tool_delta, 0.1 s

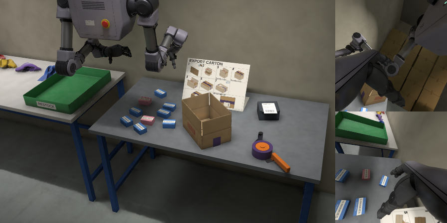R -54 992 2121, -7 96 -26, -56 17 81, 96, tips 15 -12 123, 26 104 125, 5 107 126, -11 40 66, -27 37 60. L -335 819 1913, 35 18 -92, -87 42 -25, 96, tips 15 12 123, 26 -104 125, 5 -107 125, -16 -107 121, -40 -102 103. Base. Camera 2043, -4 54 84, 100 7 0

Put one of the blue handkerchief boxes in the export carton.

R500500500500500500500t500500500i501502499m500500500r500500500l500500500 L500500501500500500500t500500500i500498499m500500500r500501501l500500500 B518519549
